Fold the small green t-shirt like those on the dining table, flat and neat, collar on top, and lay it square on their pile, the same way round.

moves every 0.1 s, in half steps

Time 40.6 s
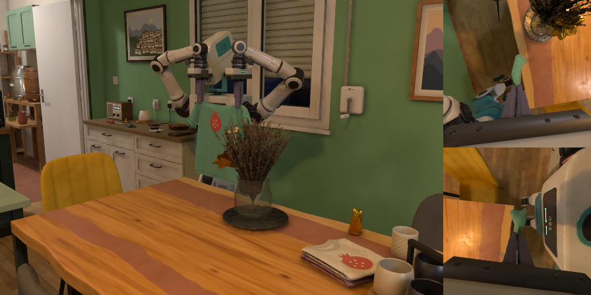C512 R475549760500600500574500567004e419499807 L520549710500600500426500433004e586517721

hold
hold
hold
hold
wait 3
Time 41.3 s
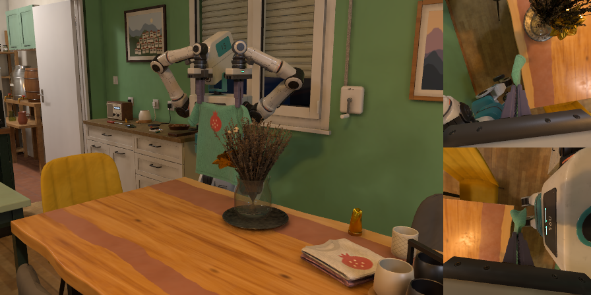C512 R475549760500600500574500567004e419499807 L520549710500600500426500433004e586517721

R499512498e497500505 L499512498
R499526496 L499526496
R496530493 L498532492
R493530492 L495530491
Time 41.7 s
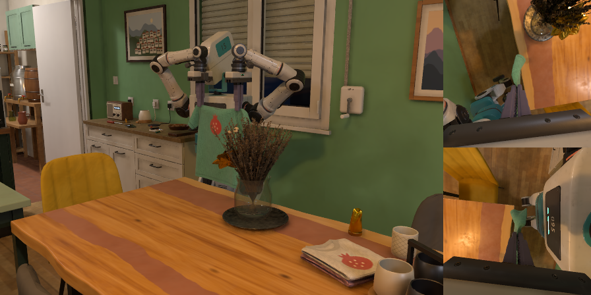C512 R474554760499600500574500567004e418500806 L520554709500600500426500433004e587519720

R491528490499500498500 L492528490500502500500
R490526489 L490524489
R486520483 L485520486
R482516483 L482516483e486494496
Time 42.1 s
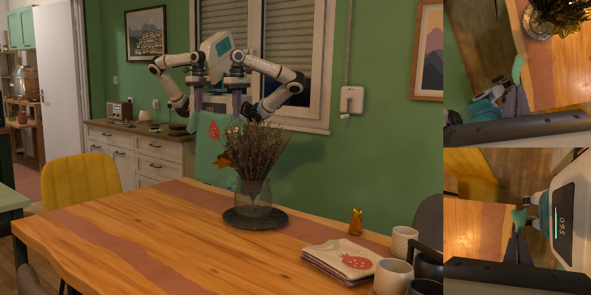C512 R472560757500600500574500567004e415502805 L517560707500600500425500433004e586521718

R474514479 L475514476e480490496
R468512475 L470512474
R467512471498502501500 L467512471
R465512469 L465512469498500501500
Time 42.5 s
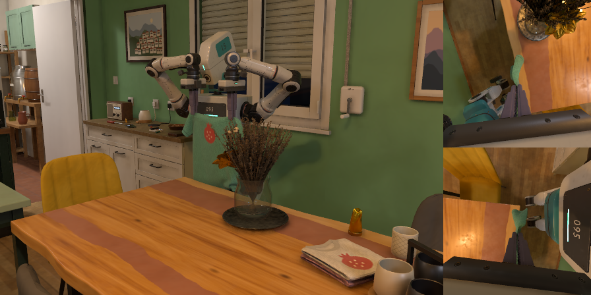C512 R466563751500600500574500567004e412505803 L511563701500600500426500433004e581519716

R465512469499500503500 L465514469
R465514469e494508496 L465514469497500503500
R465516469497500503500 L464514468
R467516469495500504500 L465516469497500503500
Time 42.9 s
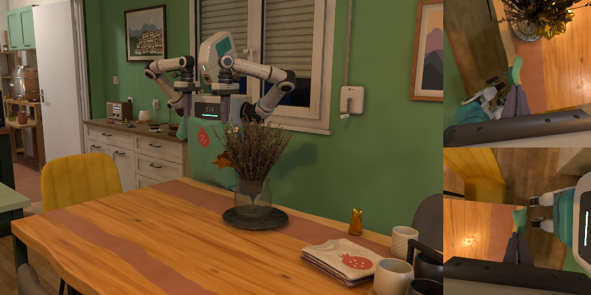C512 R459565745499600499574501567004e410508802 L504565695499600499426499433004e574519714

R467520471497500503500 L465520471495500504500e479498492
R468524473497500503500 L470524472495500504500e483500493
R470528472497500503500 L470528474497500505500e484506490
R470532474497500503500 L470532474497500505500
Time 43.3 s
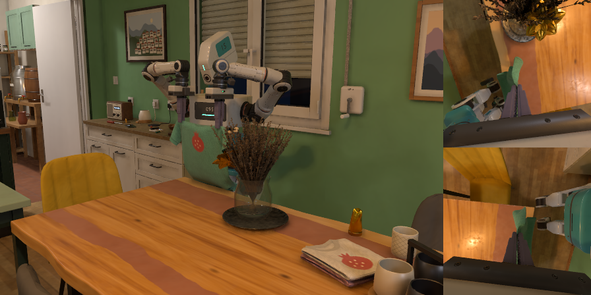C512 R451571738497600496574505567004e408511800 L496571688496600497426495433004e569519711

R470536474497502503500 L472536473497500503500
R471540476497500505500 L473540475497500503500
R473542475497500505500 L473542475497502503500
R473544475497500503500 L473544475497502503500
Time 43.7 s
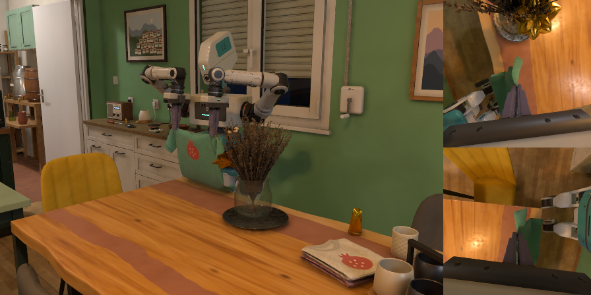C512 R444580732494600495574508567004e406515797 L490580682494600495426492434004e565522708

R474544477497500503500 L472544478495500504500
R474546477497500503500 L472546478495500504500
R475546476495500504500 L474546477497500505500
R473544475 L475544475497500505500e482512491
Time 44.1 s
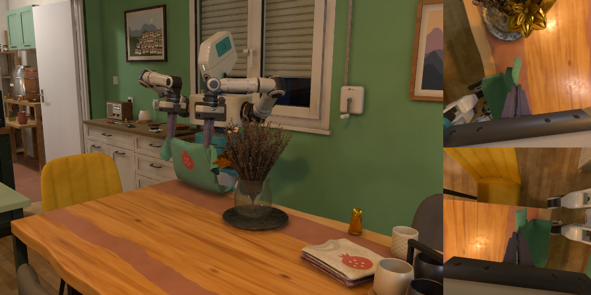C512 R439590726491599492574512567004e403519794 L484590677492599492426489434004e561526705

R471542476497500503500 L473542475497500503500
R471542476497500503500 L471542476497500503500
R473542475497500503500e497514490 L473542475495500504500
R473540475497500503500 L473540475496500506500
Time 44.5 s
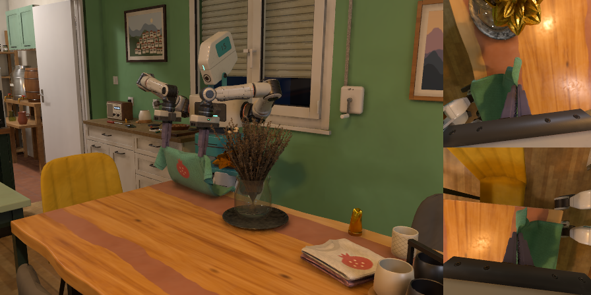C512 R432600721489599490573514567004e402524792 L478600671490599490426486434004e556530703

R473538475497500503500 L473538475
R473538475495500504500 L473540475497500503500
R473538475 L474540477497500503500
R474538477497500503500 L474536477497500503500
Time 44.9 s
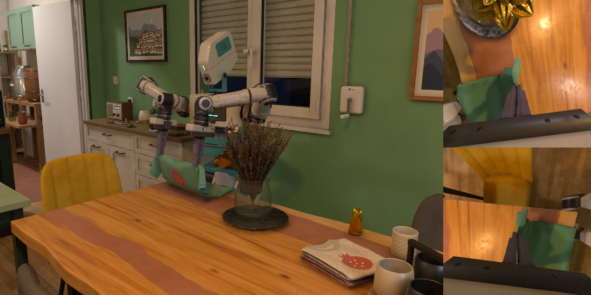C512 R426609715488598488573517566004e401529789 L472609666487598488427483434004e550534701

R474538477497500505500 L474536477495500504500
R474538479497502505500 L474538479
R476536478497500503500 L476536478497500503500
R479534480497500503500 L476534478497500505500
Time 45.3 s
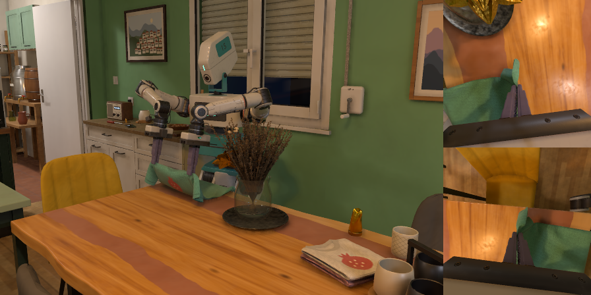C512 R421617710485598486572521566004e401534786 L466617661485598486427480435004e544539699

R477534480497500503500 L477534480497500505500
R477534482497500503500 L479534482497500503500
R479532482 L479532482
R482532483497500503500 L479532482497500503500
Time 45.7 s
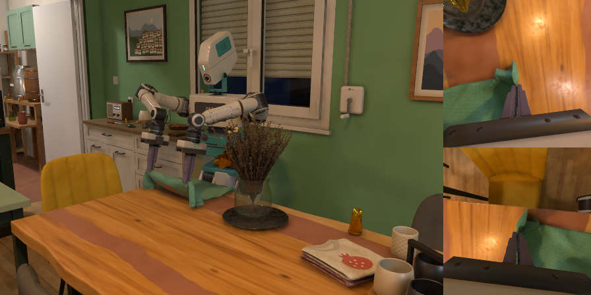C512 R416625706483597485572523565004e401539784 L461625657483597485428477435004e539544698

R482532483 L482532483497500503500
R482530485 L484530484497500503500
R482526485497500503500 L482526485
R484526484 L483526487e476512504
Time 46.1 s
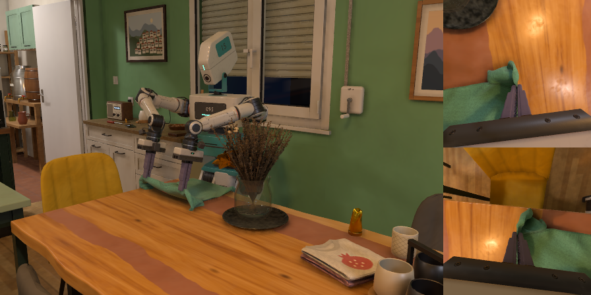C512 R413631703482597483572525565004e401543781 L458631653481597483428475435004e535549698

R485526486 L486524488497500503500
R486524488498500501500 L487524487
R488520489 L487522487
R489518491499500503500 L488518489498500501500
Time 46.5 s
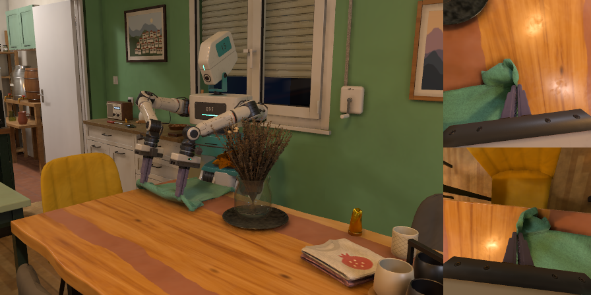C512 R409637699481596482571527565004e402547780 L454637650480596482428474436004e531553698

R494512496 L494510494
hold
hold
hold
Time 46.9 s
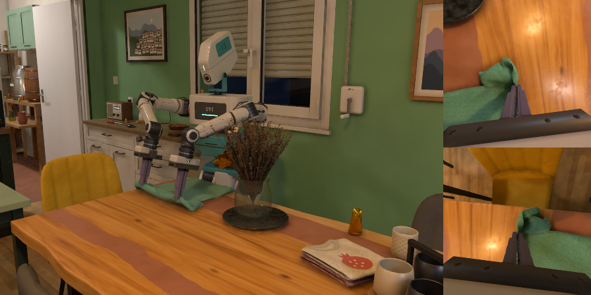C512 R408638699480596481571527565004e402548779 L454638649480596482428473436004e530554698

L500500500
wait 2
R491508492 L493510492
R485518486 L485518486
R485522486 L482520485
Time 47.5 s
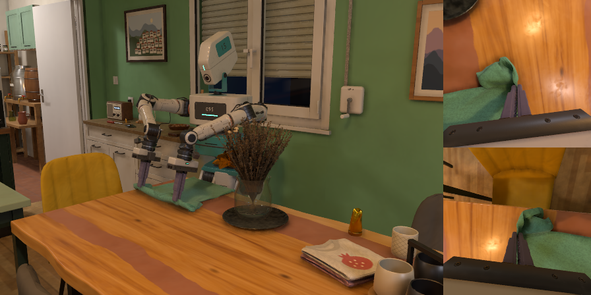C512 R406641697480596482571527565004e402551778 L451641647480596482428473436004e527556699

R486518490 L485518486499500503500
R489512491498502501500 L488512489
R489508491498502501510 L491510490498500501510
R491506492501500502505 L493506492500500500506
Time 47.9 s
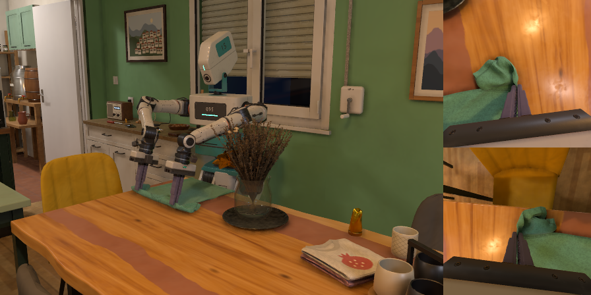C512 R404644695480596481572528564004e403554777 L449644645479596481429472436004e523560700

R494504494501500502514 L494504494500500500515
R494502496 L496502495
R495502497500500500511 L495502497500500500514
R497502497 L494502496
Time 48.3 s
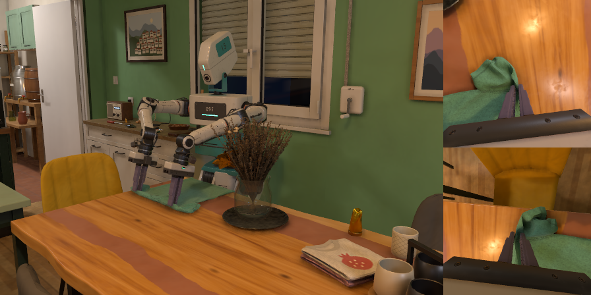C512 R403644694479596482572528564016e404555776 L448644644479596482429472436009e520562701

R496500495498500501516 L494500494498500501522
R494498494 L494500494
R492498494498500501507 L492498494498500501507
R493500492 L492498494
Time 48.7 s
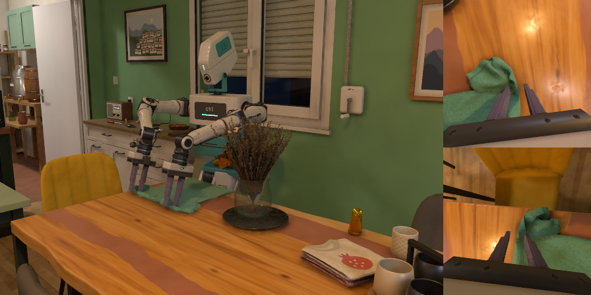C512 R401644693479596480571529564039e404555776 L446644643479596480429471436038e518563702

R491498492 L491498492499500503500
R491496490499500503500 L491498490
R488496489497500503500 L488496489499500503500
R483496487497500503500 L483494487497500503500
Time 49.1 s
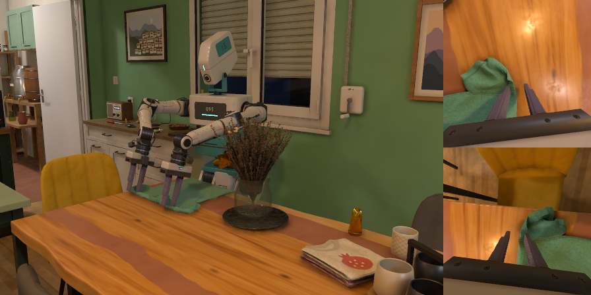C512 R399643690478595479571531563039e405556776 L444643640477595480429469436038e515565704

R480494485497500503500 L482494483497500503500
R484492484497500503500 L482492483497500503500
R485490486497500505500 L483492487497500503500
R487486487497500505500 L486488490497500503500
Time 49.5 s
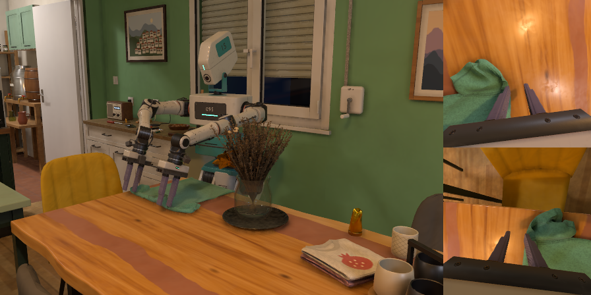C512 R395641687475594477570534563039e407557774 L440641637475594478430466437038e506569709

R489482491497500503500 L489482491497500503500
R489472493497500503500 L492474490497500503500
R491466492 L493466492
R496462495499500503500 L494460496498500501500e511474490
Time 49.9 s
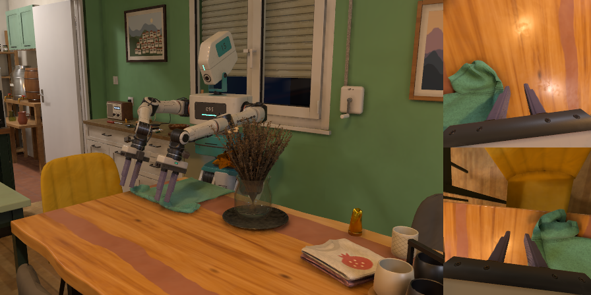C512 R393636685473593476569536562039e407555775 L439636636473593476431464438038e503568711

R497460499 L495458497498498501500e523466480
R501458502500500500500 L503460501500498500500
R508460506503500497500 L508460506503500497500
R514460512504500494500 L514458512505500496500
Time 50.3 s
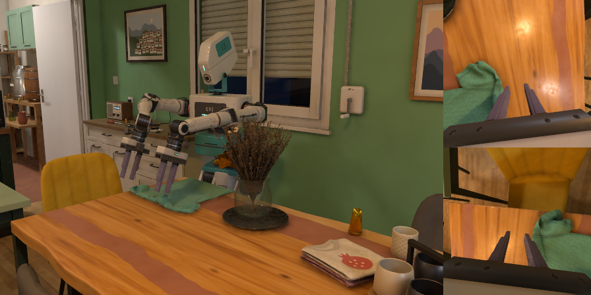C512 R394626686474594477570535563039e407550776 L439626636474594476431465437038e507561708

R521458518e496462512 L519456519505500496500
R524454522503500497500 L528454520503500497500
R525456524505500496500 L526458523503500497500
R517474513 L518476515503502497500
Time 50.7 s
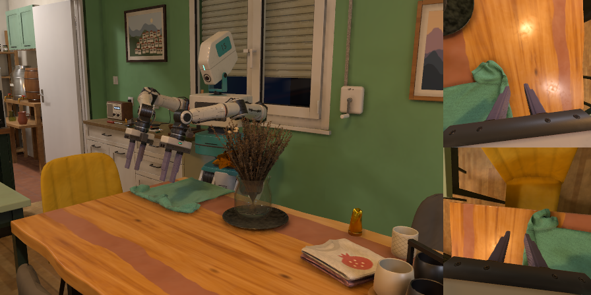C512 R399617690476595478570532563039e405542778 L444617640476595478430468436038e518551703

R504494505501500497500
L498502501502500499500
R500502500 L498500501
hold
